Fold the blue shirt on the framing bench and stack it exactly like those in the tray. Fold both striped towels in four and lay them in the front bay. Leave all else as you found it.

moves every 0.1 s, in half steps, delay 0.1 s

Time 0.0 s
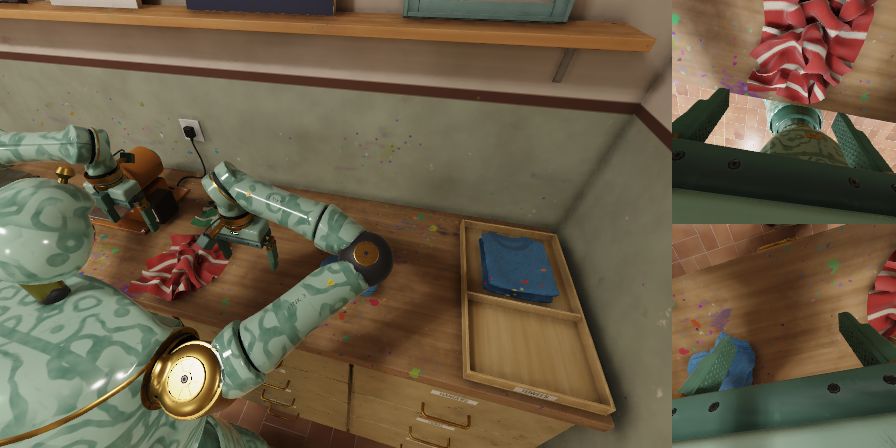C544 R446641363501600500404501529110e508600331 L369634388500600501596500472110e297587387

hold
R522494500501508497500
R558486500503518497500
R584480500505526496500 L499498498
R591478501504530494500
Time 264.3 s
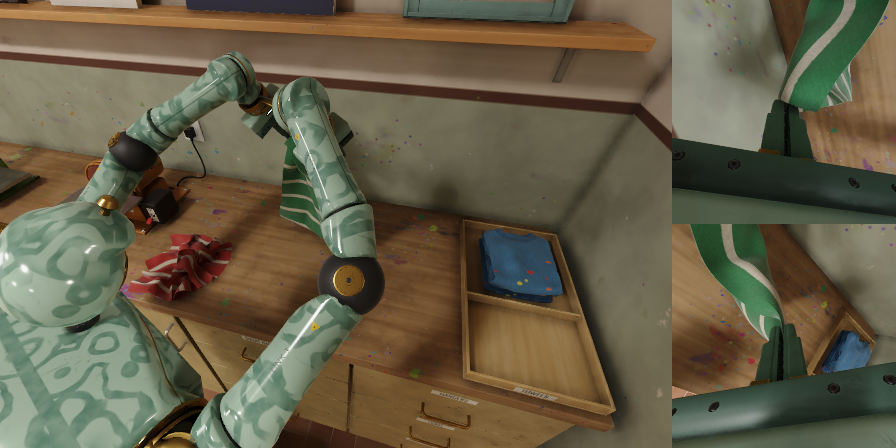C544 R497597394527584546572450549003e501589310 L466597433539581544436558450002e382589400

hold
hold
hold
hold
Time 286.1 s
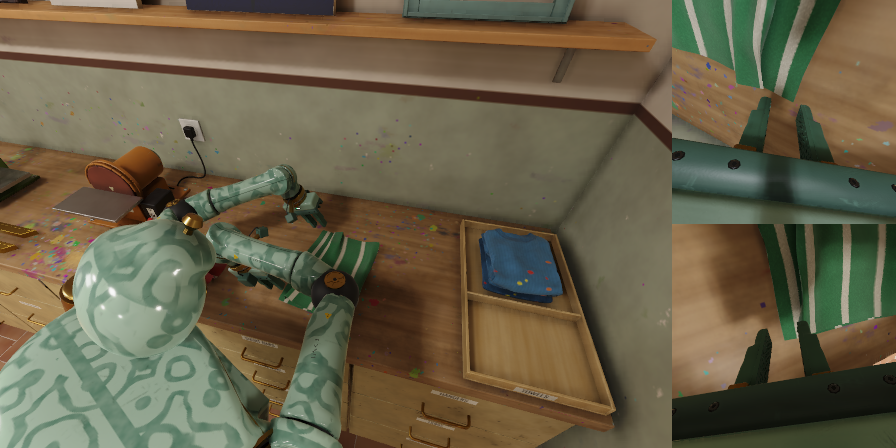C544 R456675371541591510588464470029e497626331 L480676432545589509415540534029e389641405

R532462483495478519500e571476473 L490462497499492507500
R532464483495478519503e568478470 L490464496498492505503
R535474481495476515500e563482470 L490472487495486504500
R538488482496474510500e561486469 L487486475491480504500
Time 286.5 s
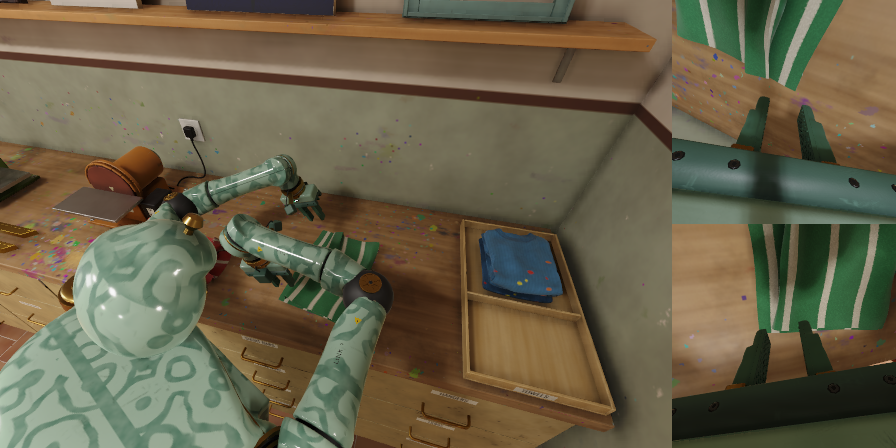C544 R463667367526596513596476485032e512621326 L479668432541590511412537529032e389635405

R541496483495472509500 L486492471487478505500
R540496481495470509500 L485490469487476505503
R542496481497470508500 L487490469489476505500
R542496481497470508504 L486490467489476505500
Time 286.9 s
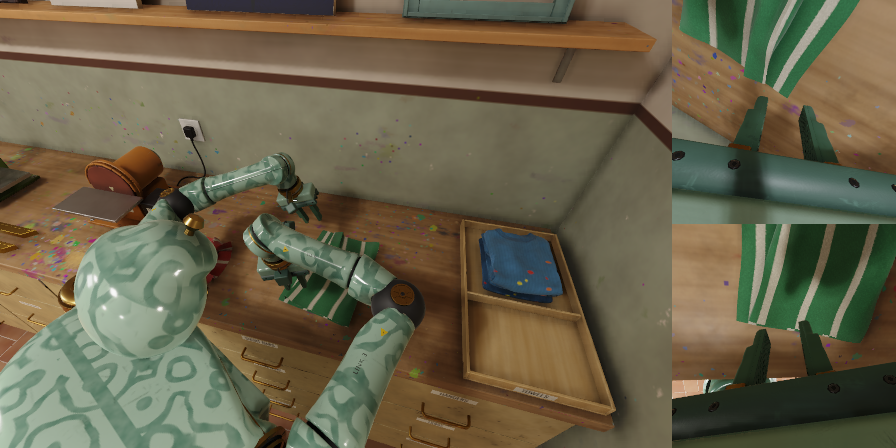C544 R471666364516598514598483506032e524619319 L476666427537592510407536512035e388632406

R540496481497470508500 L487490469486478503500
R540494481497470508500 L485490469486478503500
R540494481497472508500 L485490469487476505500
R542496481497472508503 L487490469489476505504
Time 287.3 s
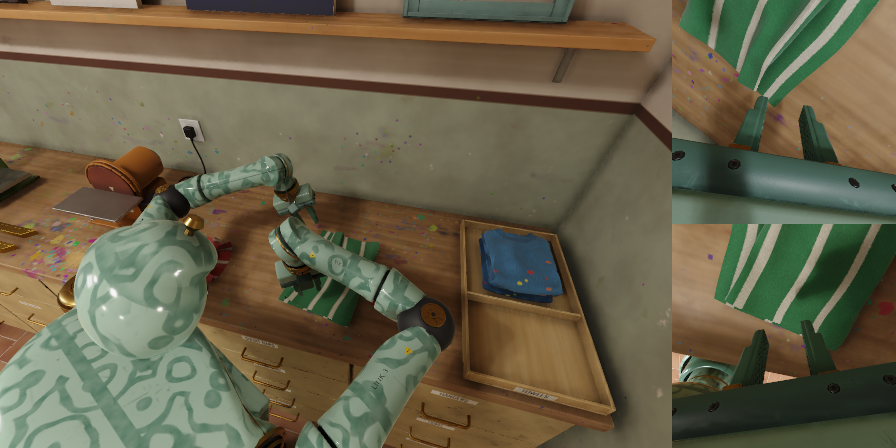C544 R480665360507599515595489528036e534621311 L473664420533594508406534493035e386629406

R542496481497470508500 L487490469488476503500
R542496481497470508500 L487490469486478503504
R540494481497470508500 L484490467487478505500
R538496482497472508500 L486492467489476505500
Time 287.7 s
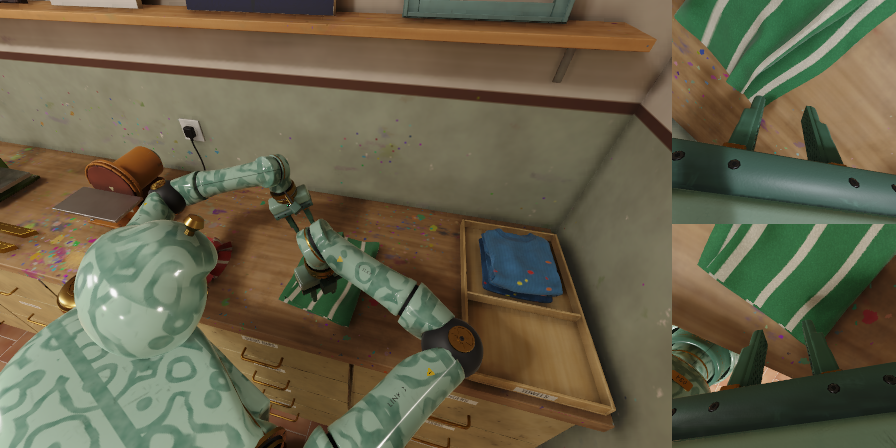C544 R489664356498599513588495548039e542622302 L471662414530595505408530474040e385626406

R529500486498476505500 L489500457489474505500
R516504491499478503500 L491506447489472505500
R508506494501478502500 L492510443490472506500
R509506496503480501500 L493510442490472506500
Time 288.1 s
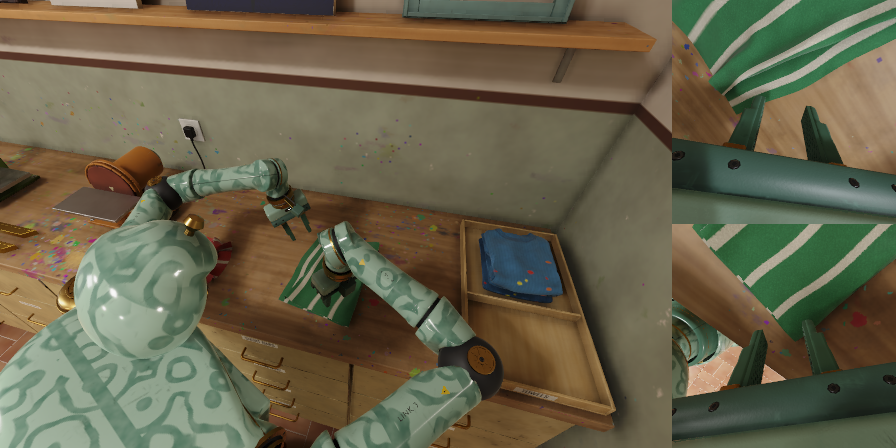C544 R495664353492599510577500563039e547622295 L469662405526596503414525455040e384623406

R509506496503480501500 L495510441490472506500
R508506494501480502503 L493510440488470507500
R508506494501480502500 L491510441490470506500
R509506496501480502500 L493510440490472506500
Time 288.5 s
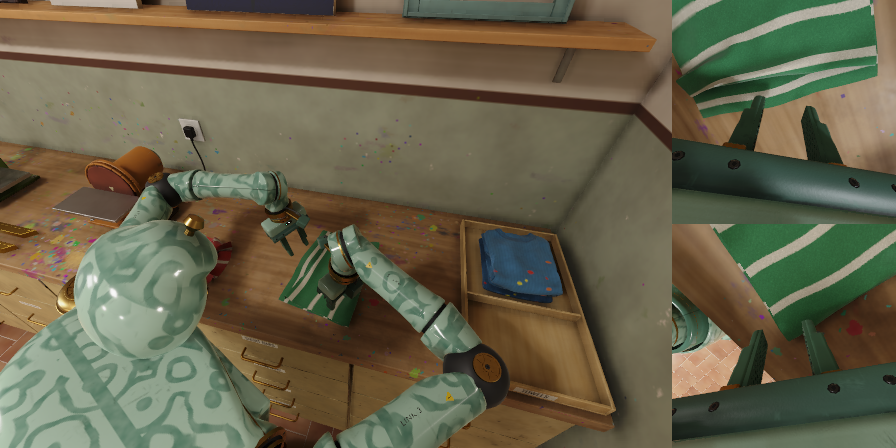C544 R497666353489599510567500574039e548623293 L468664393522598501425517436040e385620406

R509506496501480502500 L493510440490472506500
R508506494501480502500 L493510442490472506500
R508506494503480503500 L493510442490472506500
R508506494503480503500 L493510442490472506500
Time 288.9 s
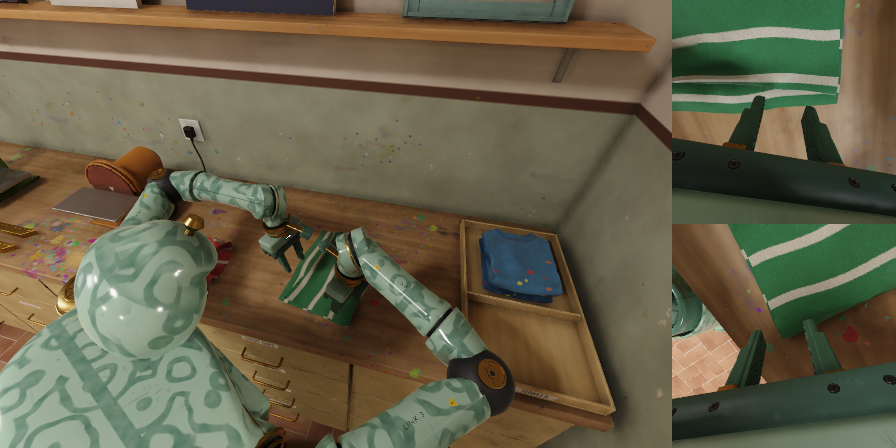C544 R499667352486599509556500583042e549624291 L466667381518598498439510421040e388617405

R508506494501480502500 L493510440490470506500
R507506497501480502500 L494510444490472506500
R506504498 L496506465493482503500
hold
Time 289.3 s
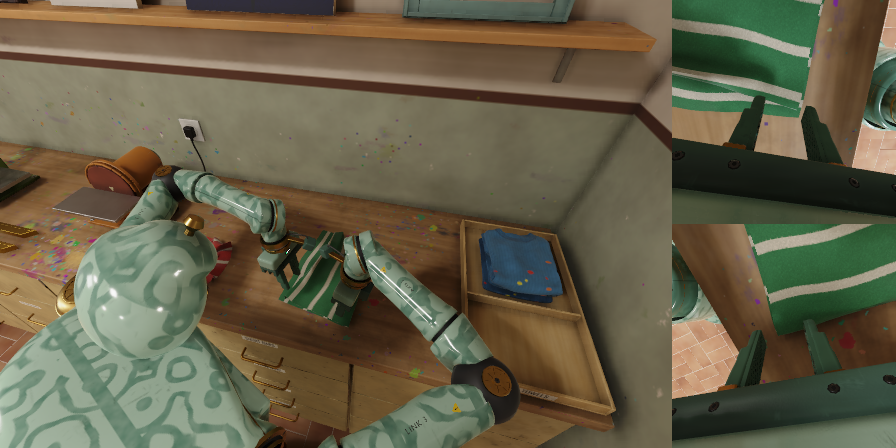C544 R501668351483598508543500590042e551624288 L465669369515599495457501410040e393614405

hold
hold
R496520500 L502520495
R495542498 L506542493
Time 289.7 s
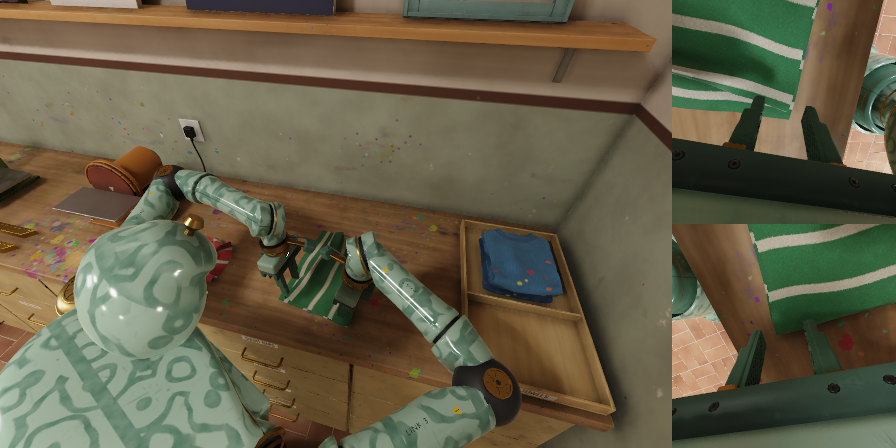C544 R501669351483598508541500591042e551625288 L465669368514599494459500409040e393614405

R493554499 L508556492
R496550500 L508552492
R496536500 L504538494
R497524499 L501524497
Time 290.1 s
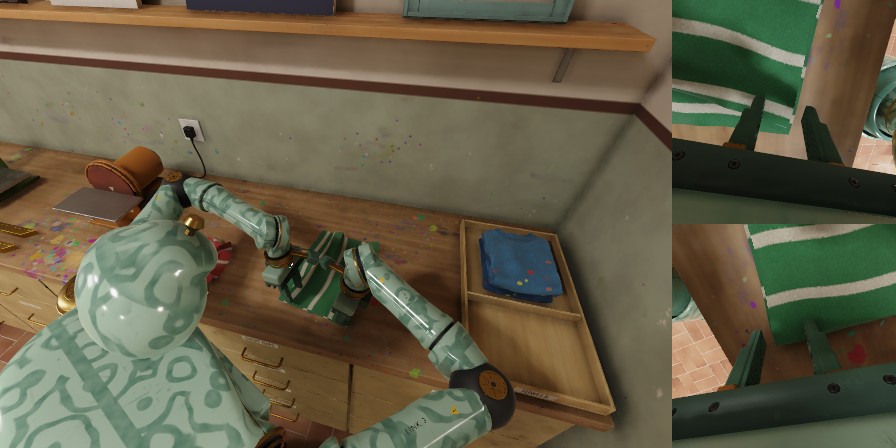C544 R500677351483598508541500591042e551630288 L466678367514599493459500409040e396620405

R499518498 L500518500
R500516500 L499516498
R500510500
hold
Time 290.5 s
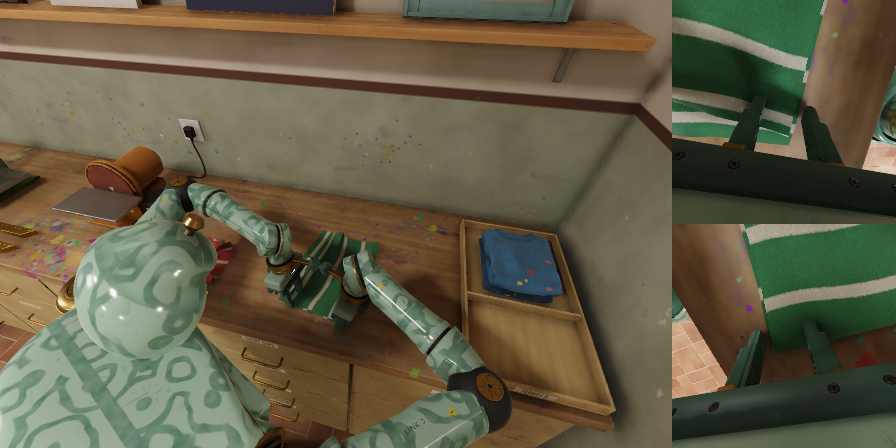C544 R500683351483598508541500591042e551633288 L467684366514599493459500409040e396624405

hold
L498500501
R499500498500500500493 L498500501500500500495
R500500500 L501500502
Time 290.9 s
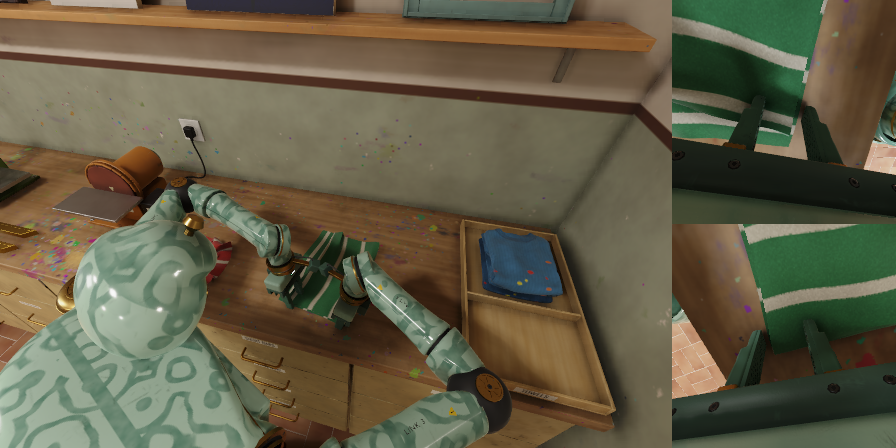C544 R500683351483598508541500591041e551633288 L467684366514599494459500409039e396624405

R501500502500500500490 L501498502500500500493
R501500502498500501490 L501498502
R501500502498500501495 L501498502500500500490
L501500502500500500490
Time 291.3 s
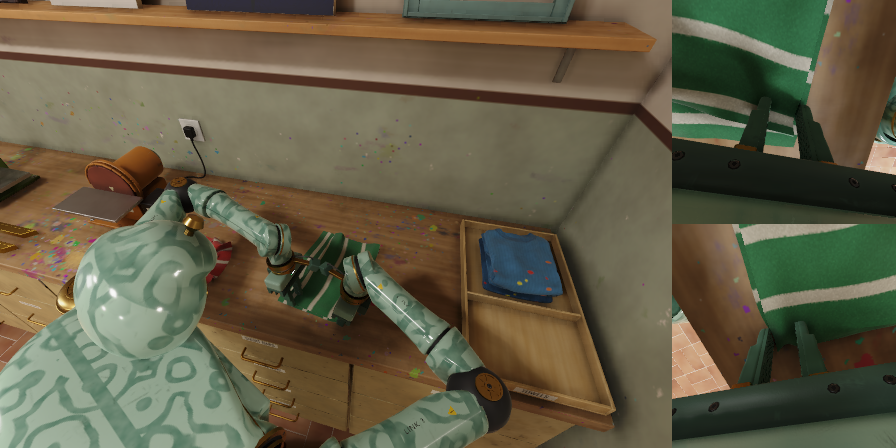C544 R500683351483598508541500591025e550633288 L467684367514599493459500409028e396624405

R501502502500500500492 L501500502500500500494
R501502502 L501500502
R501502502500498500495 L502498504500500500495
R502502504
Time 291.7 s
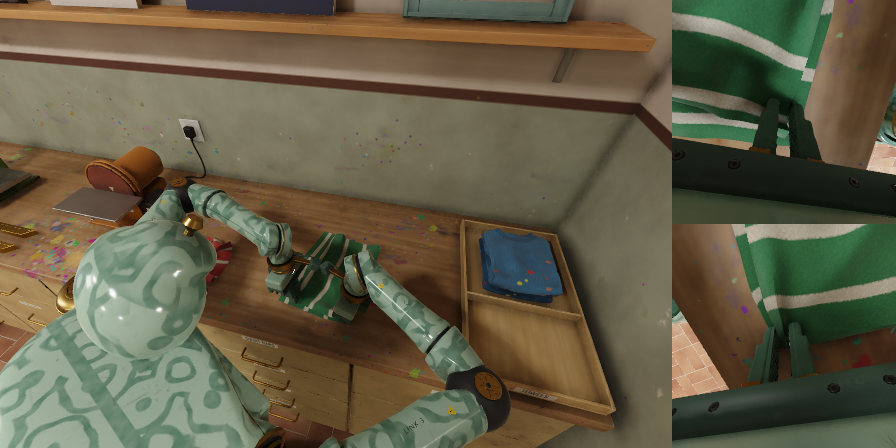C544 R500683352483598508541500591006e550633288 L467684367514599493459500409008e396624405

R502502504500500500495 L502500504
L502502504500500500495
R503502501
hold
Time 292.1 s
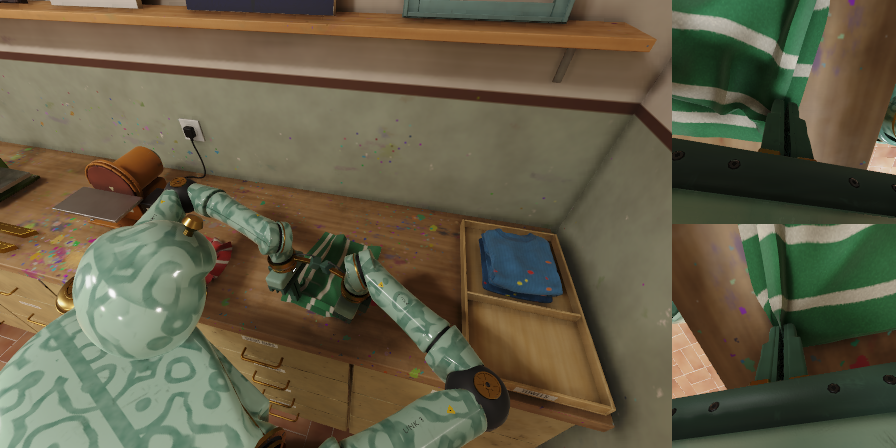C544 R500683353482598508541500591003e550633289 L467684368514599493459500409003e396624405

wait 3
L499500503504500500512
L498498501507498501527
L498496501508498503500
L497492499508500503515
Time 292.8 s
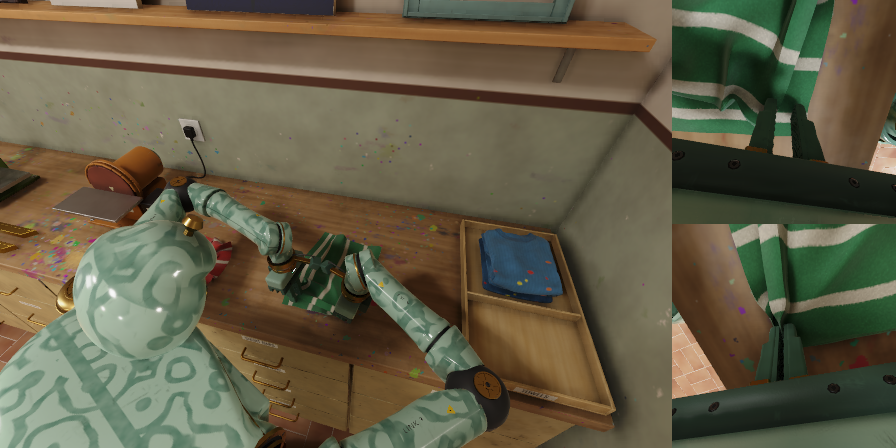C544 R500683353482598508541500591003e550633289 L467684368514599496459502409029e397623405

L496492500509500501500
L497494499507500501500
L497500499
L499506498503500501500
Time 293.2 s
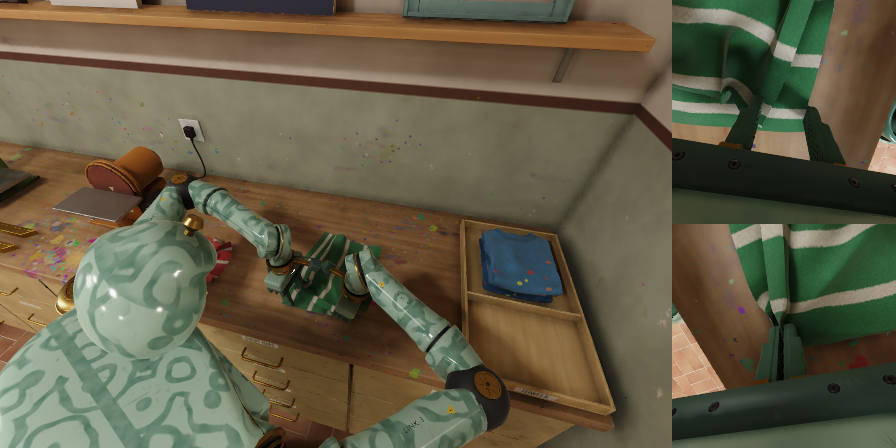C544 R500683353482598508541500591003e550633289 L467682368513599501460506409044e398620405

L500512500
L500512500
L500508500
R500502500
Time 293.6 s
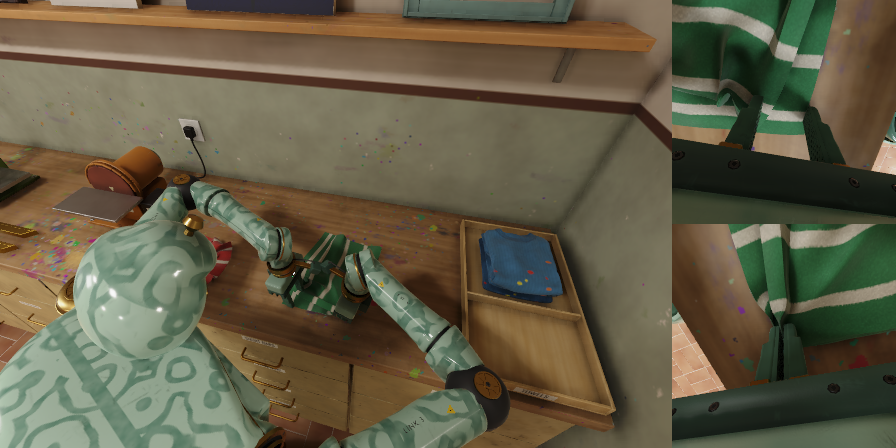C544 R500683353482598508541500591003e550633289 L467684368512599502460507409044e399621404

hold
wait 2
L501502502500500500490
L502502504502500499490
L502502504502500499496
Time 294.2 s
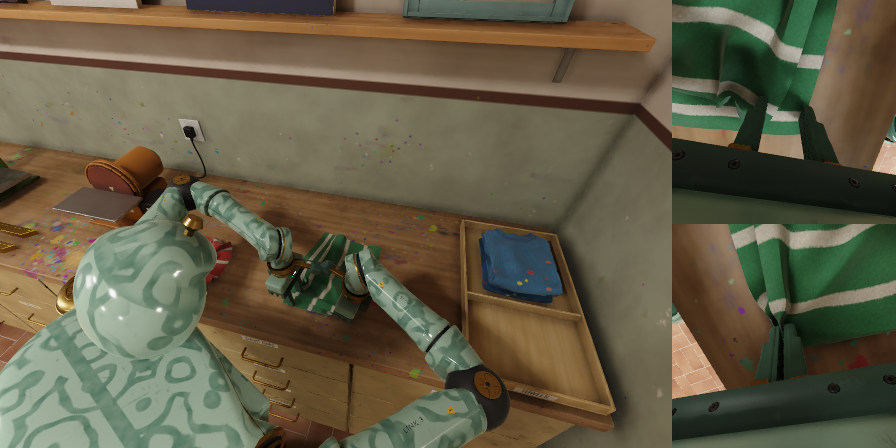C544 R500683353482598508541500591003e550633289 L467684368512599502459507409034e399621404

L502502504502500499490
L502502506502498499500
L502502506504498498492
L502502506
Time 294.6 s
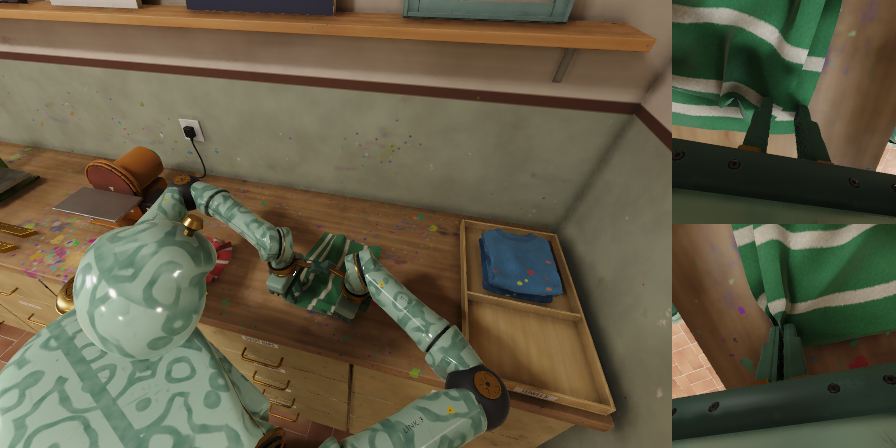C544 R500683353482598508541500591003e550633289 L467684369513599504460508409017e399621404

L502502506502500499495
L502502506502500499500
L502502506503500497495
L502502506
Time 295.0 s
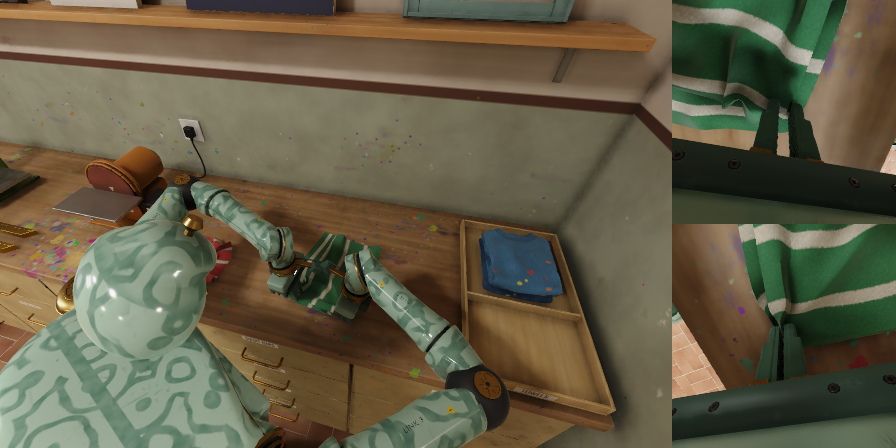C544 R500683353482598508541500591003e550633289 L468684370513599505460510409004e399621404

L500502506502500499495
L502502506502500499500
L502502506
L502502504502500499500
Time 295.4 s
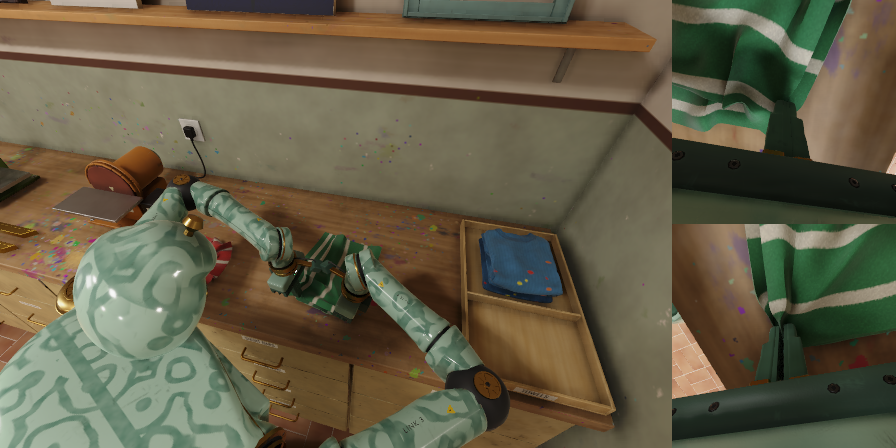C544 R500683353482598508541500591003e550633289 L468684371514599506460512409000e399621405

hold
hold
L498502501493500503500
L500500500485502506500
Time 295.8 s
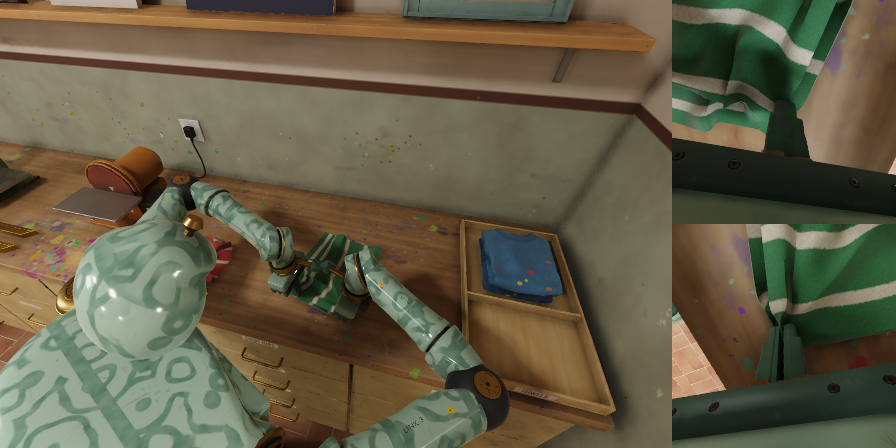C544 R500683353482598508541500591003e550633289 L468684371514599507460512409000e399621404

L500500500482502508500
L499500498483502507500
L498498494489502505500
L495500489
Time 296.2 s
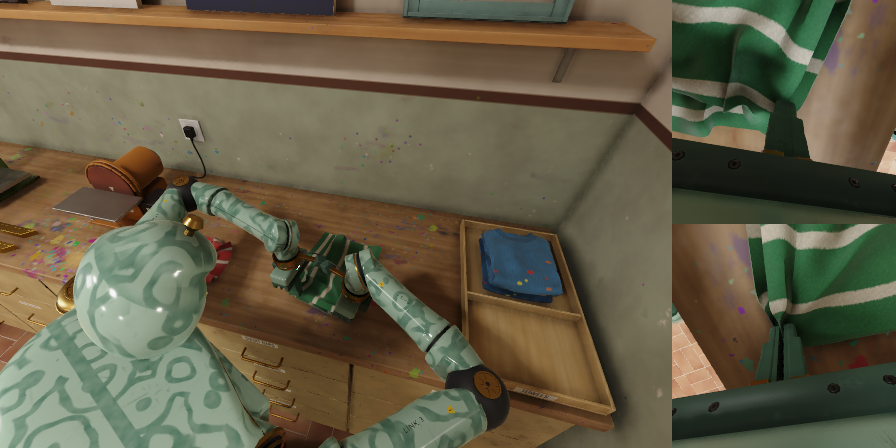C544 R500683353482598508541500591003e550633289 L468684371509599495459499409000e398623405

L492500486
L491500484
L493500483
L494500485
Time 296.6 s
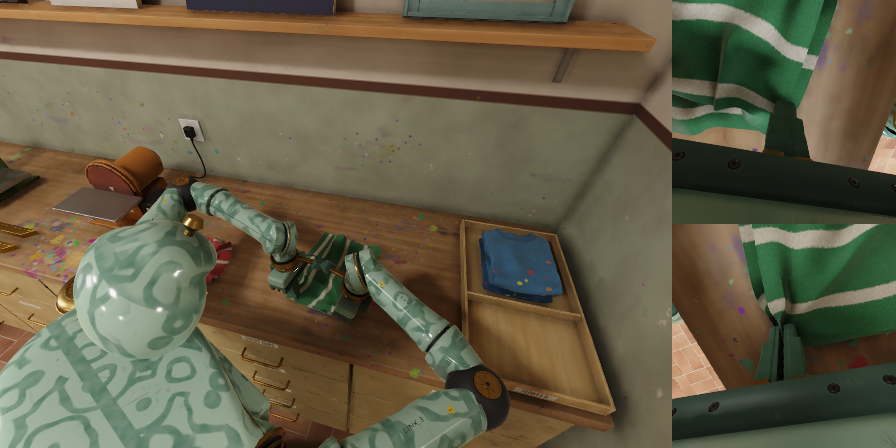C544 R500683353482598508541500591003e550633289 L467684368509599494459498409000e398622405

L494500485
L492500486
L491500484
L492498486
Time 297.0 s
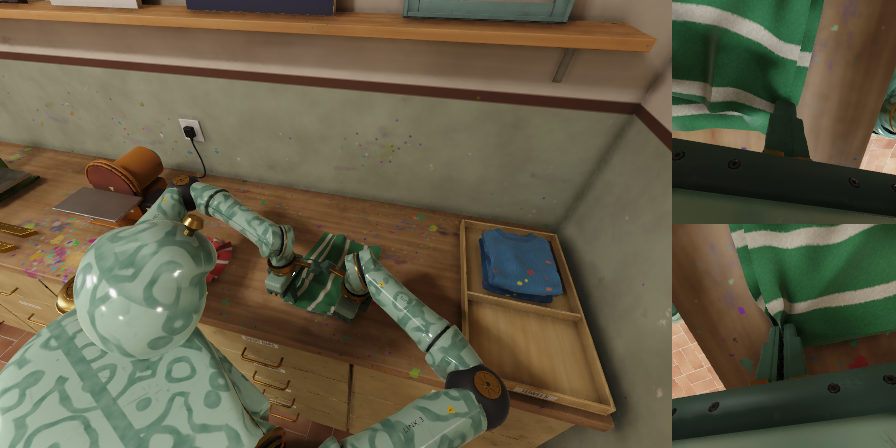C544 R500683353482598508541500591003e550633289 L465684365509599494458498409000e398622405

L497488493502500499500
L501478502504498498518
L505472511
L509472516500500500527
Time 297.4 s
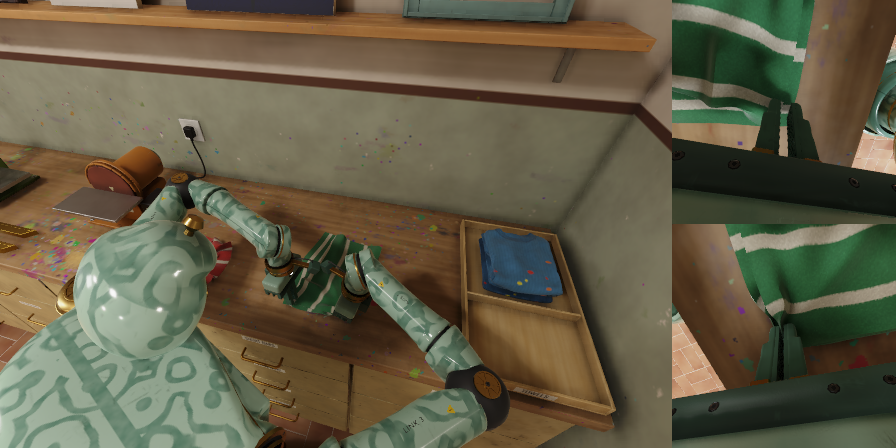C544 R500683353482598508541500591003e550633289 L465682364510599495459500409009e399620405

L510472520
L509472518
L505482513
L502494504
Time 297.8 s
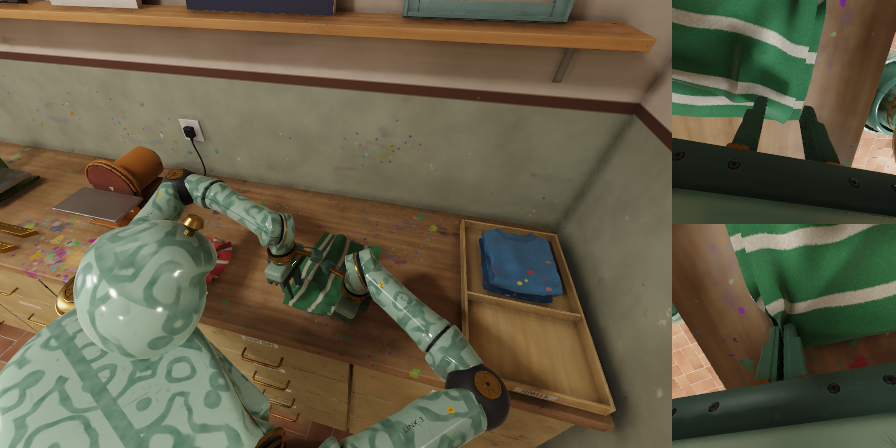C544 R500683353482598508541500591003e550633289 L467676368510599495459500409036e398617404

hold
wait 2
L504522500505500507500
L506542500509500511500
L506542500508500510500
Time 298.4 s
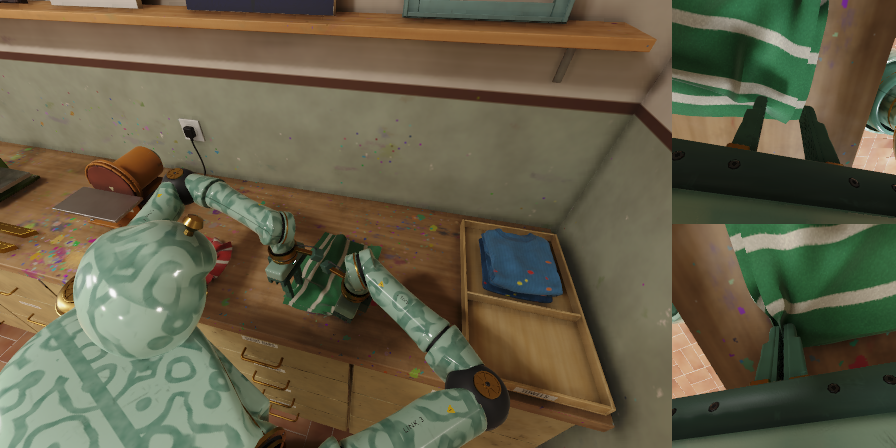C544 R500683353482598508541500591003e550633289 L467677369508600496459500409036e399616404

L502526499
L500518500
L498518501
hold
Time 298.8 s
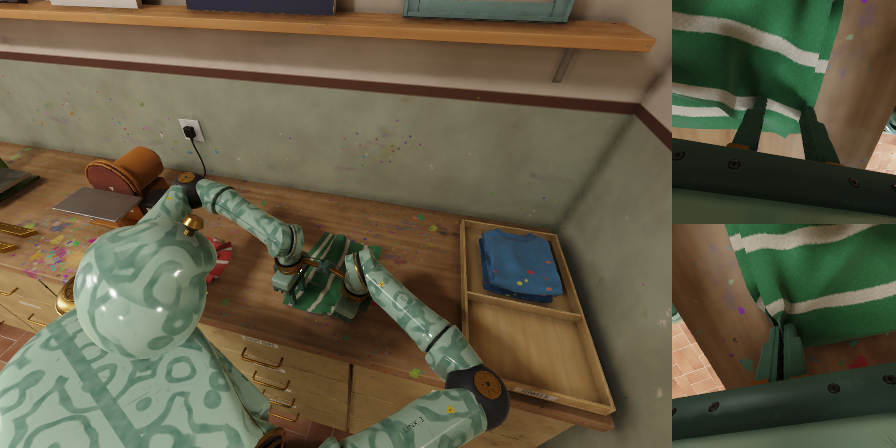C544 R500683353482598508541500591003e550633289 L468683369504600500459502409036e404619403

hold
L500506500
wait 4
L498506501498500501495
hold
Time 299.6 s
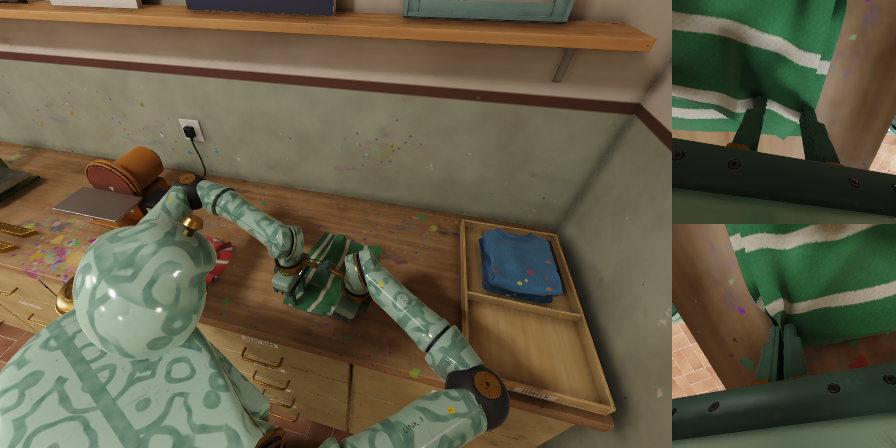C544 R500683353482598508541500591003e550633289 L468685369504600500459502409036e404619403

L500506500
hold
L500506500500500500494
hold
